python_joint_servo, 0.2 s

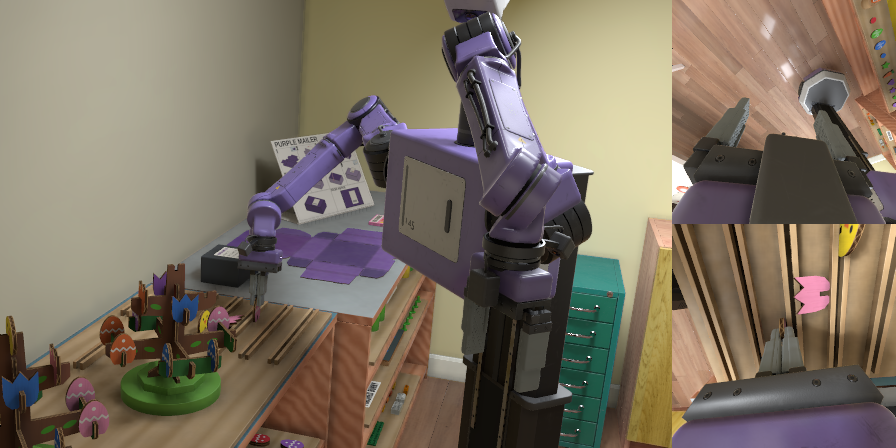R joints 64 116 74 116 80 51 -73, 248 -516 843, 10 14 -99, 80 -60 0, 5. L joints 155 -14 -57 118 52 -74 -48, 333 483 1149, 0 0 -100, 0 -100 0, 94. Torso joints 817. Base. Camera 922 1194 1560, -44 -86 -27, -90 44 6
right.servo_j([1.123, 2.027, 1.283, 2.022, 1.393, 0.897, -1.278])
right.gripper.move(0.005)
left.servo_j([2.711, -0.242, -0.990, 2.054, 0.916, -1.299, -0.832])
left.gripper.move(0.094)
torso.move(0.817)
base.move(0.000, 0.000, 0.000)

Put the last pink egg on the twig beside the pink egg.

right.servo_j([1.124, 2.063, 1.320, 2.052, 1.390, 0.943, -1.296])
right.gripper.move(0.000)
left.servo_j([2.711, -0.241, -0.991, 2.054, 0.916, -1.299, -0.833])
